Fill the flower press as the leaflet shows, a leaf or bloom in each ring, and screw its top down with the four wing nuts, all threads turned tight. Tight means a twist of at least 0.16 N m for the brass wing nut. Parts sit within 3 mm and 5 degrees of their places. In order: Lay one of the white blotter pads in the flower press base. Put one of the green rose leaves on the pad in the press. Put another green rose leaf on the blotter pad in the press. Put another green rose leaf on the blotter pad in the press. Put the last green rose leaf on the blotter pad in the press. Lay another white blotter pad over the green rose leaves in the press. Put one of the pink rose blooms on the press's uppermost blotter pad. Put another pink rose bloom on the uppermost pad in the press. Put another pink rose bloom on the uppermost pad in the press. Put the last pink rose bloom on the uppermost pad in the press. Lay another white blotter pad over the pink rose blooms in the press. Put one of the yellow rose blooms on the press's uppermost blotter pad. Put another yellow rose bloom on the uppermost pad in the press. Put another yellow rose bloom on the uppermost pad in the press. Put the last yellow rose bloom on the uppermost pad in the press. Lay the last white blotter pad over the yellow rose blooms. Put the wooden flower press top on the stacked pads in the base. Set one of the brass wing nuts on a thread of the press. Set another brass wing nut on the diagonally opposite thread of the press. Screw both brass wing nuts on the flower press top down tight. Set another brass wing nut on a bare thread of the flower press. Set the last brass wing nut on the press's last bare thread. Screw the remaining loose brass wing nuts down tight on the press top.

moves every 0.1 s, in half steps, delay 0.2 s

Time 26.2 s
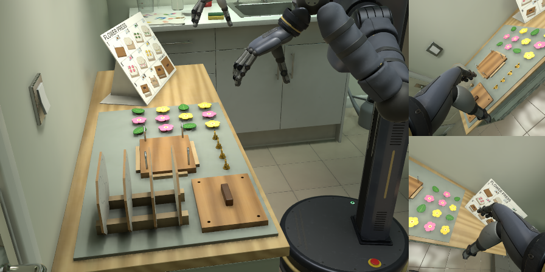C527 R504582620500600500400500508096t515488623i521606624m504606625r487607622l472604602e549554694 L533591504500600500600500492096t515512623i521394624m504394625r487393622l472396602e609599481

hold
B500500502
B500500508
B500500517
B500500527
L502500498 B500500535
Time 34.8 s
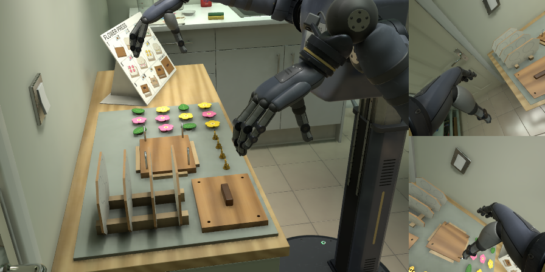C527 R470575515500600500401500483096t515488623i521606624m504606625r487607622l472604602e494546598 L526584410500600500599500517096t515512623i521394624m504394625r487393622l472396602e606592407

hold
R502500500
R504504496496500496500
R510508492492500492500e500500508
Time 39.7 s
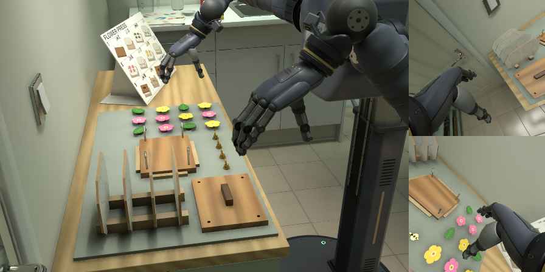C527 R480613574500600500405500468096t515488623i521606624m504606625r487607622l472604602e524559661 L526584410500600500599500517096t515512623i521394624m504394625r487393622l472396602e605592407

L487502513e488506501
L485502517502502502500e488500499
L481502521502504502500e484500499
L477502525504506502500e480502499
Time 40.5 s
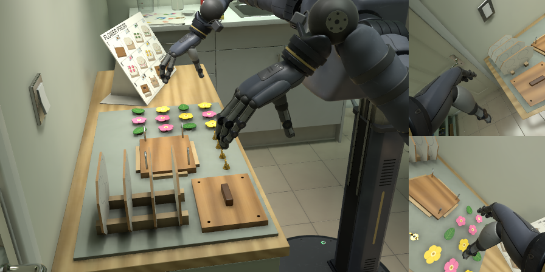C527 R480613574500600500405500468096t515488623i521606624m504606625r487607622l472604602e524559661 L519584417498600503599501512096t515512623i521394624m504394625r487393622l472396602e600592406

L468500543502506504500e470496499
L466500547502506504500e468494499
L468500549504508502500e466494499
L468498551504508502500
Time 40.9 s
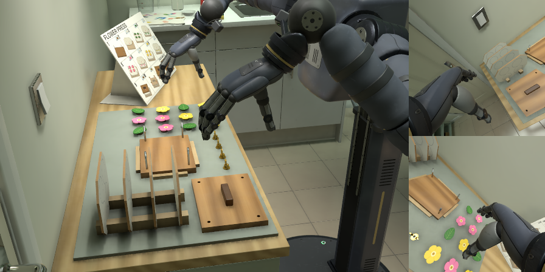C527 R480613574500600500405500468096t515488623i521606624m504606625r487607622l472604602e524559661 L511585428496600506600503507096t515512623i521394624m504394625r487393622l472396602e592590406

L470498551502508502500
L472498553502508504500e470482499
L474498553502508504500e472476499
L478498551500506502500e476474497
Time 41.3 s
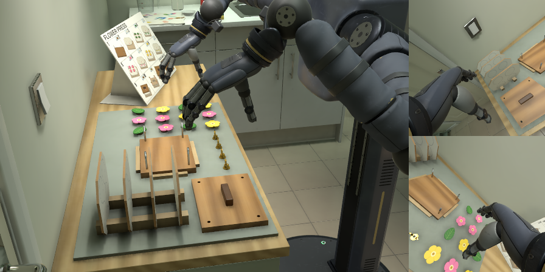C527 R480613574500600500405500468096t515488623i521606624m504606625r487607622l472604602e524559661 L504585439496600508600504501096t515512623i521394624m504394625r487393622l472396602e585587405

L482500551500506500500e474472499
L484502549500506500500e476470499
L486502545498504500500e478468499
L488502541498504500500e482468499
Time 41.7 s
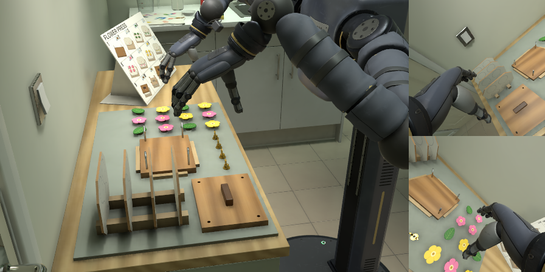C527 R480613574500600500405500468096t515488623i521606624m504606625r487607622l472604602e524559661 L499584450496600508600505495096t515512623i521394624m504394625r487393622l472396602e578581405

L492504536498504500500e484466501
L493506532498502500500e490468498
L495506528498500500500e490466500
L497506524498500498500e494466498
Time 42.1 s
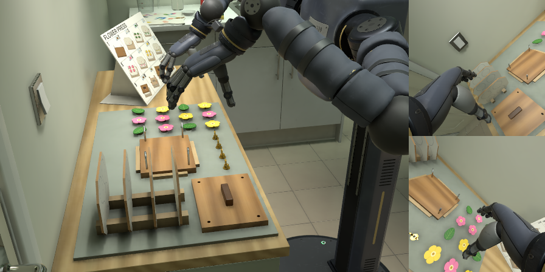C527 R480613574500600500405500468096t515488623i521606624m504606625r487607622l472604602e524559661 L496585458496600506600504493096t515512623i521394624m504394625r487393622l472396602e575575405

L499508520498500498500e496468498
Re500504500 L501508516498500498500e498468500
L501508512496498498500e500470500
L502508508e500474502
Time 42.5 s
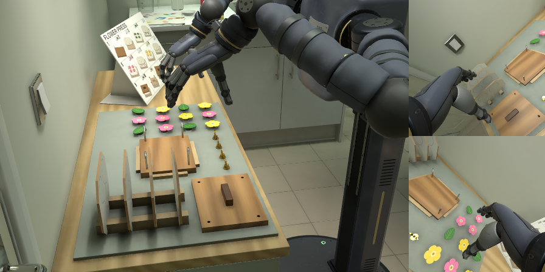C527 R480613574500600500405500468096t515488623i521606624m504606625r487607622l472604602e524559661 L495587464498600504600503493096t515512623i521394624m504394625r487393622l472396602e573566405

L502508506498496498500e502476500
L502506504e502474502
L502506502498498500500e502482502
L502506500498496500500e502484502
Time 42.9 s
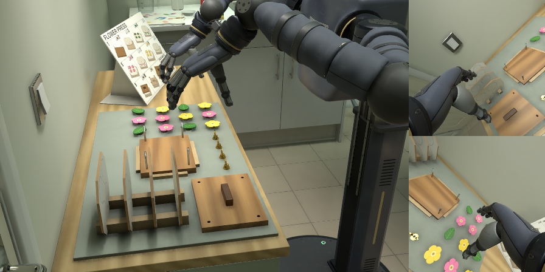C527 R480613574500600500405500468096t515488623i521606624m504606625r487607622l472604602e524559661 L496589466499600502600501495096t515512623i521394624m504394625r487393622l472396602e573560405

L502504500e502486502
L502504500500498498500e504486500
Le504488500
L502502500
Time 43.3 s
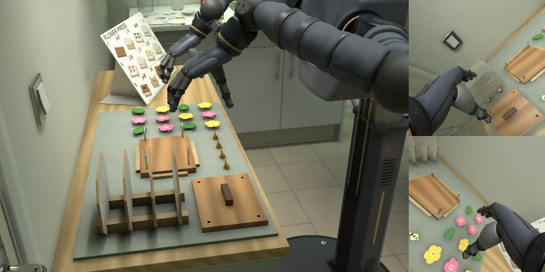C527 R480613574500600500405500468096t515488623i521606624m504606625r487607622l472604602e524559661 L496590466499600500600501497096t515512623i521394624m504394625r487393622l472396602e574557405

L502502500498500500500
L500500500
hold
hold
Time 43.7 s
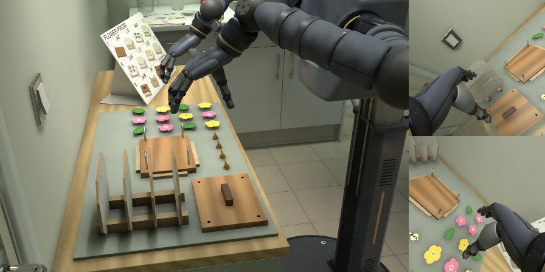C527 R480613574500600500405500468096t515488623i521606624m504606625r487607622l472604602e524559661 L496591466500600500600500497096t515512623i521394624m504394625r487393622l472396602e574557405

hold
Rm500499500
Ri498500500m500488501r500493501l500499501
Ri496500500m500457488r500467498l502482507
Ri495500500m501442464r502439474l505451500
Rm502458455r502446453l507438474
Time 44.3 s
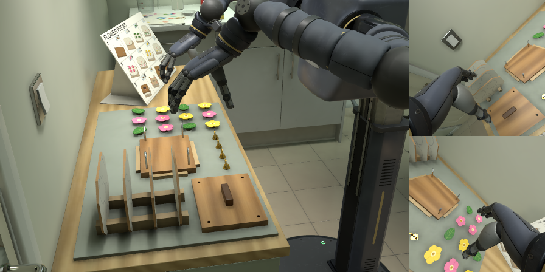C527 R480613574500600500405500468096t515488623i520606624m504598626r487602622l472603603e524559661 L496591466500600500600500497096t515512623i521394624m504394625r487393622l472396602e574557405

Ri498500500m502482466r504471453l505458454
Rm501496486l503485462
Rm500498493r500499491l500501482
Rm500499496r500500495l501501493
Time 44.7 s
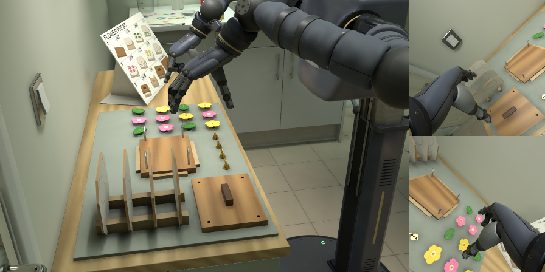C527 R480613574500600500405500468072t515488623i516605624m506545580r490540574l478538571e524559661 L496591466500600500600500497096t515512623i521394624m504394625r487393622l472396602e574557405

Rr500501496
Rr500500498 Li501500500r500507501l500501500
Rr500501499 Li502500500m501500500r500533498l502518507
Lm502500500r502561474l505549500
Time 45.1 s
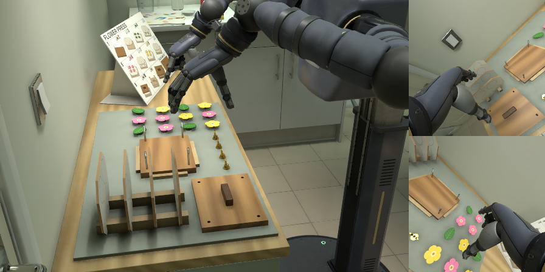C527 R480613574500600500405500468072t515488623i515606624m506543575r490540567l479539560e524559661 L496591466500600500600500497096t515512623i521394624m504394625r487393622l472396602e574557405

Li502500500r502554453l507562474
Lr504529453l505542454
Lr502506474l503513462
Lr500501491l501500483
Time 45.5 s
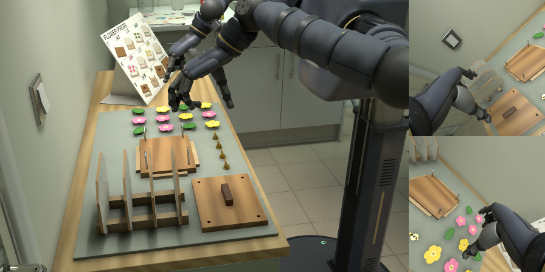C527 R480613574500600500405500468072t515488623i515606624m506543575r490540566l479539560e524559661 L496591466500600500600500497096t515512623i524395624m506394625r490458586l477457590e574557405

Lr500500495l501500494
R500502502t500507502i500493502 L500502500t500493501i500510501m500508500r500500496l500500496
R500506506t500512502i500489502 L498504498500498500500t500488501i500515501m500512500
R499512512500502500500t500511501i500488501 L494508496t500488501i500513500m500512500
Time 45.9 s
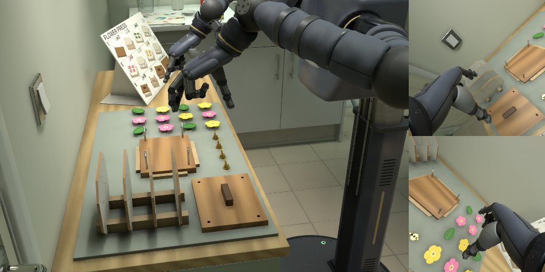C527 R480613574500600500405500468072t515488623i515606624m506543575r490540566l479539560e524559661 L496591466500600500600500497096t515512623i524395624m506394625r490460569l479461562e574557405

R499518518500504500500t500510499i500489495 L492512496500498500500t500488500i500511500m500512500
R497524524500504500500t500508494i500490490 L490514496500496500500t500487500i500512500m500512500
R497532530500504500500t500510488i501488483 L486516495500496500500t500487500i500512500m500512500
R498538536500506500500t500511484i500493489e527510519 L484520493500494500500t500488500i500512500m500512500
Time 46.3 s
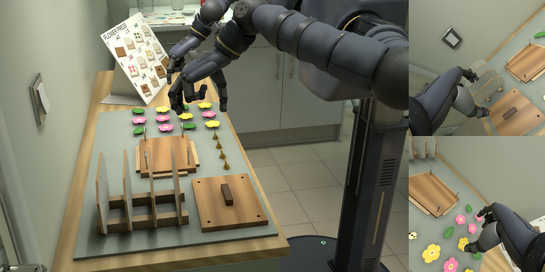C527 R479616577500600500405500469051t515501625i515590625m506543575r490540566l479539560e526560662 L495592465500600500600500499073t515498624i524411625m506408625r490460566l479461560e573557405

R498540538500506500500t500505491i500497493 L482524493500494500500t500489500i500512500m500512500
R498542540500506500500t500504494i499500499 L480530491500494500500t500490500i500512500m500512500
R498544542500506500500t500502499i500498499m500500498r500500498l500500499 L478532489500492502500t500491500i500506500m500511500
R496546542500506500500t500501498i500499499m500500499r500500499l499500500 L476532489500492502500t500491500i500504500m500505500
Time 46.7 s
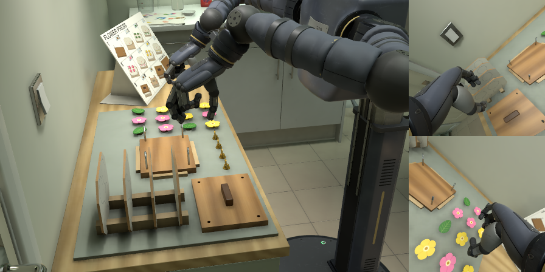C527 R479624584500600500404500473032t516514610i516579609m506543575r490540566l479539560e531563666 L492597464500600500600500503042t515483624i524427626m506424625r490460566l479461560e572558406

R496544540500508500500t500501499i500498499l500500499 L476532491500494500500t500497500m500504500
R496544540500508500500t500501498i500500499m500500501r500500501l500500501 L476532491500494500500t500496500
R498544542500506500500 L478528491500494500500t500497499i499503499m500503499r500499499l500500499e486504505
R498542540500506500500 L482524491500494500500t500498500i500501500m501501500l501500500e488500505
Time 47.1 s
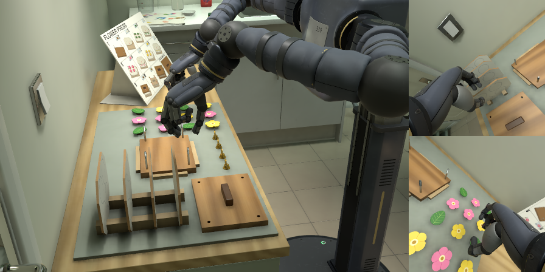C527 R477635594500600500402500479029t516516608i516577608m506543574r490540565l478539559e539568670 L486605461500600500600500509023t515473625i524435626m506434626r490460566l479461560e568561406

R498538536500506500500 L486522493500494500500
R497532530 L488518493500496502500i500499500r500500501
R499526524500504502500 L488516495500496502500
R499520520 L492512496500496500500
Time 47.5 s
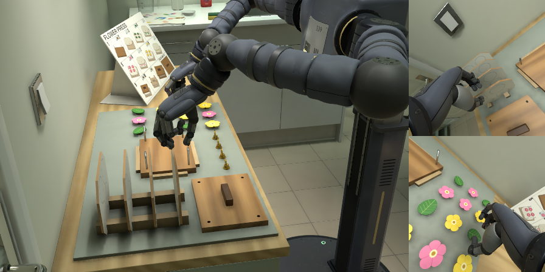C527 R477644603501600500401501483029t516517607i516577607m506543574r490540566l478539560e543569672 L482610459500600500599500513020t515471624i524436625m507436625r490459566l479461559e566562407

R499514514500502500500 L494508498
R500508508 L496504498
hold
hold
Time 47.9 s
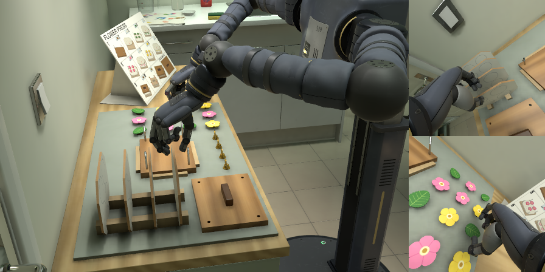C527 R476648607500600500401500485029t516517607i516577607m506543574r490540566l478539560e544570672 L480613458500600500599500515020t515471625i523436625m507436625r490460566l479461560e565563407

hold
L502512500
L500522500
L500524500
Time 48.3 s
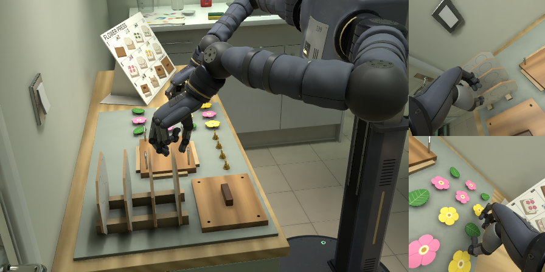C527 R476648607500600500401500485029t516517607i516577607m506543574r490540566l478539560e544570673 L480614458500600500599500515020t515471625i523436625m507436625r490460566l479461560e565563407

L500522500
L500522500
R500500500 L500518500
L500510500
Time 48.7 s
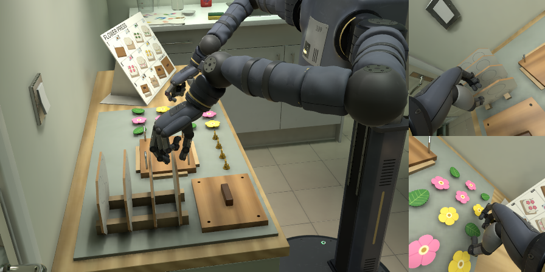C527 R476648607500600500401500485029t516517607i516578607m506543574r490540566l478539560e544570672 L480619458500600500599500515020t515471625i523436625m507436625r490460566l479461560e565565407

hold
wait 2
Lt500494500i500504500m500506500
hold
Lt500494500i500504500m500506500
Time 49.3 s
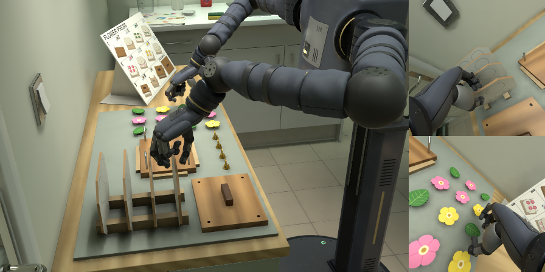C527 R476648607500600500401500485029t516517607i516577607m506543574r490540566l478539560e544570672 L480620458500600500599500515020t515471625i523436625m507436625r490460566l479461560e565565407

Lt500495500i500504500m500506500
Lt500495500i500504500m500506500
Lt500495499i500504500m499506499
Lt500500499i500505500m499501499
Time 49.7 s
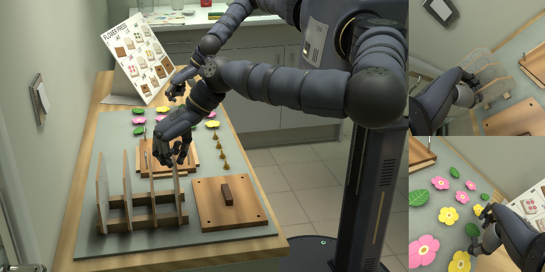C527 R476648607500600500401500485029t516517607i516577607m506543574r490540566l478539560e544570672 L480620458500600500599500515007t515464625i524441625m507443626r490460566l479461560e565565407

Li500505500
Li500505500
Lt501494498i500500499m500503499r500500499
Lt501488497i499501498m500505498r500500497l500500498
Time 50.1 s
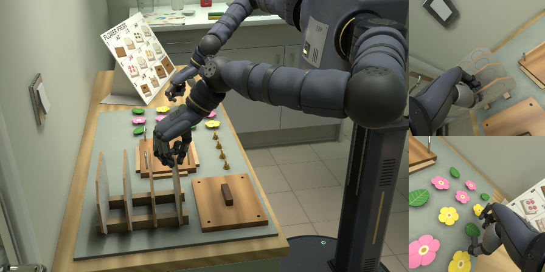C527 R476648607500600500401500485029t516517607i516577607m506543574r490540566l478539560e544570672 L480620458500600500599500515003t515464624i524446626m506446625r490460566l479461560e565565407

Lt501484495i499503497m500507497
L500490500t501486496i499505498r500500497l500500497
L500472500t501488496r500500497
L504456502498502500500l501500498
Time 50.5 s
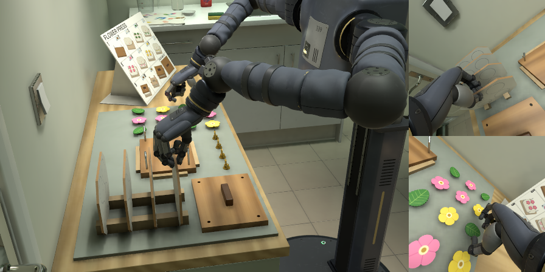C527 R476648607500600500401500485029t516517607i516577607m506543574r490540566l478539560e544570672 L480620458500600500599500515001t515461624i524446625m507446625r491460564l479461558e565565407

L512444503496506500500r499500497l501499498
L532450511488520499500e514474497
L561464521474538495500r500500497l500500498
L574478535464554494500r500499497l500500498
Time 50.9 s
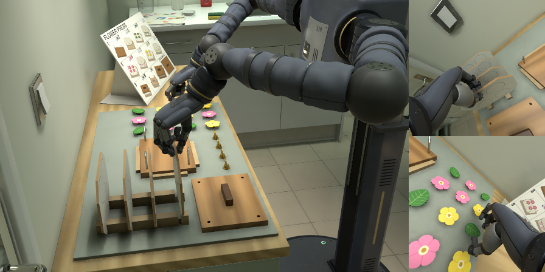C527 R476648607500600500401500485029t516517607i516578607m506543574r490540566l478539560e544570672 L481612458500600499599500513000t515461624i524446625m507446625r490460561l479460555e565563407

L568486545460564494500
L548494554458566494500m499507496l500499498
L525500561456566494500
L511502566456566494500r500499499e431470535
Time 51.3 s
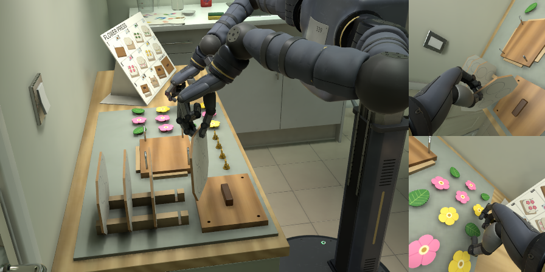C527 R476648607500600500401500485029t516517607i516577607m506543574r490540566l478539560e544570673 L495606465498597474597495475000t515461624i524446625m507446625r490459558l479460553e568559407

L509502568458566492500e430468539
L509504566458566492500e430470545
L509504562458568494500r499499499l500499499e434472551
L508506558458568494500e440474553
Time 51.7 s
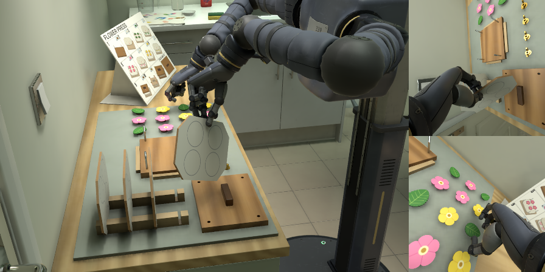C527 R476648607500600500401500485029t516517607i516577607m506543574r490540566l478539560e544570672 L498606480480581445568471432000t515461624i524446625m506447625r490458557l479459551e550551416

L506510552458566494500e444478556
L504516548458566496500e450480554
L502520542458566496500
L500522536458566494500
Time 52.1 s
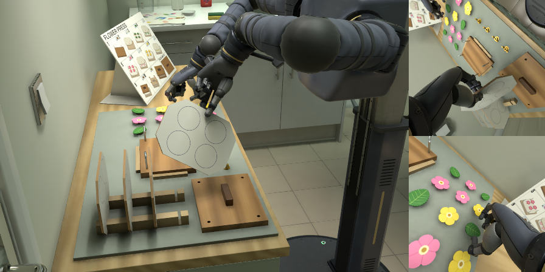C527 R476648607500600500401500485029t516517607i516577607m506543574r490540566l478539560e544570672 L498606490456565438532447422000t515461624i524446625m506447625r490457556l478458551e540547425

L497524532456566494500
L495526530456566494500
L495528528458568494500
L495526524460566494500e482486539
